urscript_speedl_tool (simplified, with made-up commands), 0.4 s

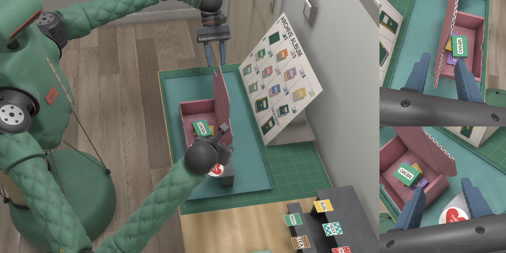R 99 1048 805, 32 63 70, 90 3 -44, 52. L 94 982 1113, 11 71 -70, -99 1 -15, 36. Base. Camera 1217, 0 77 64, 100 0 0

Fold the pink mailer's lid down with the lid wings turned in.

right: speedl(in_tool([0.051, 0.169, 0.035, 0.56, 0.06, -0.46]), a=5)
right: rq_move(134)
left: speedl(in_tool([-0.001, -0.001, 0.000, 0.00, 0.00, 0.00]), a=5)
left: rq_move(172)
set_base([0.000, 0.000, 0.000])
